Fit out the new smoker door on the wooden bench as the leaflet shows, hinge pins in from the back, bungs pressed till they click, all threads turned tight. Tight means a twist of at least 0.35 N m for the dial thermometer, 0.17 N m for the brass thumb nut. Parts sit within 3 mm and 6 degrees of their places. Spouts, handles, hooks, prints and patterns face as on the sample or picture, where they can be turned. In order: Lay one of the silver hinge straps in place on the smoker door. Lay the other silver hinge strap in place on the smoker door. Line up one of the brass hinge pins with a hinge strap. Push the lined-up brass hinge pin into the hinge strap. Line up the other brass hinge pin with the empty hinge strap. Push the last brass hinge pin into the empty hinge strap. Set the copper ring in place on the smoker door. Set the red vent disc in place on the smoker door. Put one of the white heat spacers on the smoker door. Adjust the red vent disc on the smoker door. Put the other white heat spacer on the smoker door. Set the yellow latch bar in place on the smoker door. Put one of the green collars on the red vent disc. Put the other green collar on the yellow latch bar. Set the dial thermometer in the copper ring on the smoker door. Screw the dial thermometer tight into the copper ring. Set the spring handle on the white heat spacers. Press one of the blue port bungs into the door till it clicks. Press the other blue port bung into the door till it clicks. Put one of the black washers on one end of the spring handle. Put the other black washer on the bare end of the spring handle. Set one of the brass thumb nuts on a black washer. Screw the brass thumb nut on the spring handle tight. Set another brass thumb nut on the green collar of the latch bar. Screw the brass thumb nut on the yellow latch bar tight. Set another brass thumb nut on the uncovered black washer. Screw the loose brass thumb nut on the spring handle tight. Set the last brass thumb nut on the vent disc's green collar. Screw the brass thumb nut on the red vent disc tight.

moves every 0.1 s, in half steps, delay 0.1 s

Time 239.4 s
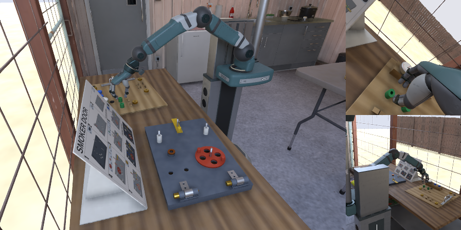C533 R433631496500600500405500470030t515524625i524569626m506569625e534539532

R502546496
R502530500
R502520500
R500508500
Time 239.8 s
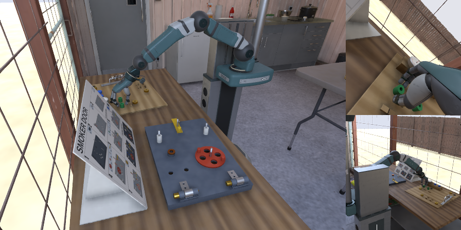C533 R433639495500600500405500469030t515524625i524569626m506569625e532542531

R500502500
Rt500507500i500494500m500495500
hold
Rt500506500i500494500m500495500
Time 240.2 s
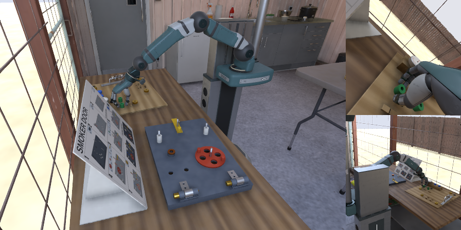C533 R433639495500600500405500469024t515528625i524566626m506567625e532542531

Rt500505500i500494500m500495500
Rt500503500i500494500m500495500
Rt500501500i500498500m500499500
Rt500506498i499498499m500499499
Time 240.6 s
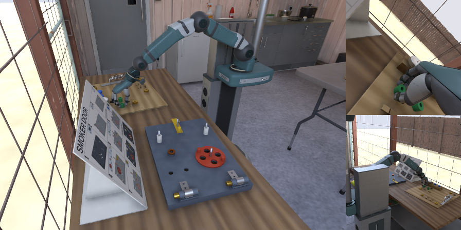C533 R433639495500600500405500469017t515530625i524561626m506562626e532542531

Rt501511497i499497498m500497498
Rt501513496i499495498m500495498
Ri499494498
Ri499493498
Rm500494498
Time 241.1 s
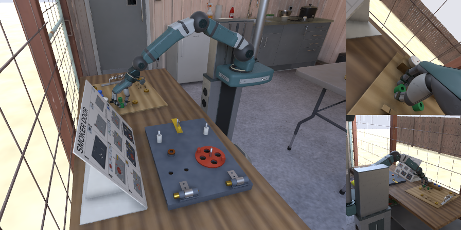C533 R433639495500600500405500469015t515533624i524562626m506563625e532542531

hold
R500498500
R500490500
R500474498
